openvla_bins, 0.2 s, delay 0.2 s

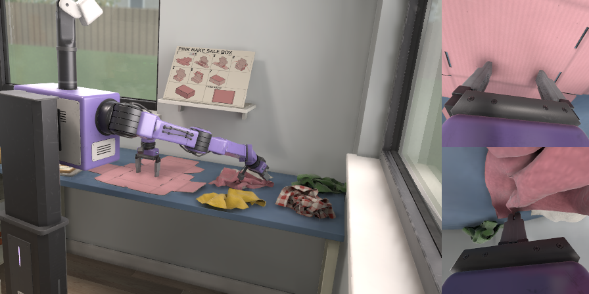R 216 145 1838, 51 57 65, -65 -23 72, 2. L -355 122 1861, -7 96 26, -92 -16 35, 94. Base. Camera 629, 7 -96 -25

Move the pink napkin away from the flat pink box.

135 130 112 124 133 134 13 128 128 128 128 128 128 255 128 128 128
